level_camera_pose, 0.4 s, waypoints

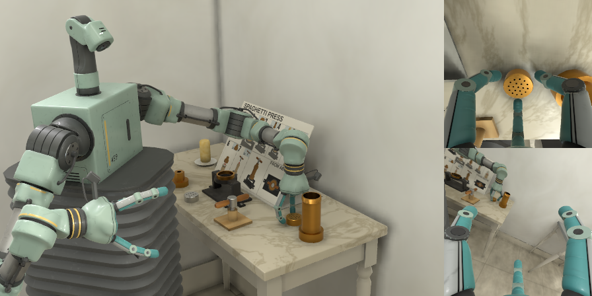R -181 524 1068, 81 21 56, 56 5 -83, 142, tips 0 -82 147, 71 41 147, -71 41 147. L 193 784 1554, 0 100 0, 85 1 -52, 65, tips 0 40 147, 35 -20 146, -35 -20 146. Base. Camera 807, -1 33 94, 100 4 0
R455631517581521556556505417142t500500500i500500500m500500500 L548696639500600500585501448065t500500500i500500500m500500500 B500500500

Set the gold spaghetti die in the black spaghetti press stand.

L548696639500600500585500447042t500487500i490506500m510506500
